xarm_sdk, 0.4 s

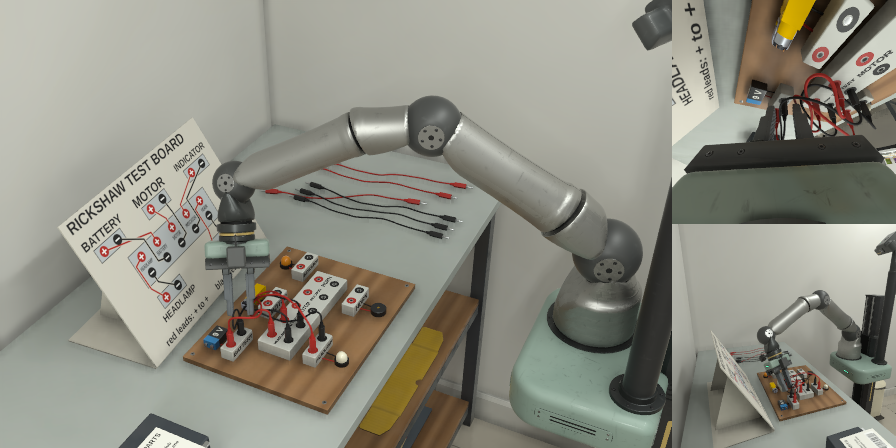R 599 314 75, -25 44 -86, -86 -50 0, 24. Camera -100 1265 1048, 39 -73 -56, -89 -46 -2
arm.set_servo_cartesian([598.7, 313.7, 74.9, -179.8, 30.6, -59.7])
arm.set_gripper_position(186)

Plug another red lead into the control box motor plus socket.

arm.set_servo_cartesian([619.9, 276.5, 130.5, -179.6, 24.5, -59.6])
